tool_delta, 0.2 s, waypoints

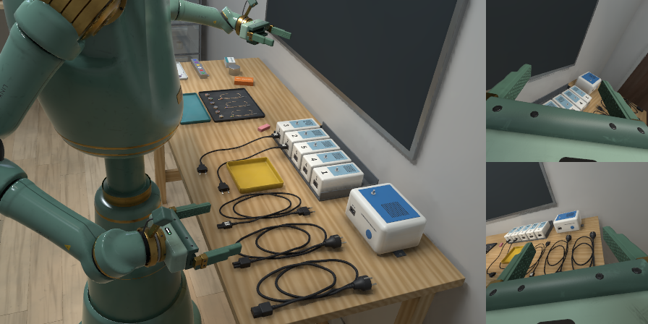R -8 590 652, 85 12 52, 52 6 -86, 110. L 151 495 1478, 83 7 -55, -55 -6 -84, 110. Base. Camera 859, 4 56 83, 100 -6 0

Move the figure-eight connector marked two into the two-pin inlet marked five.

R500500498500500500500 L501502499500500500500
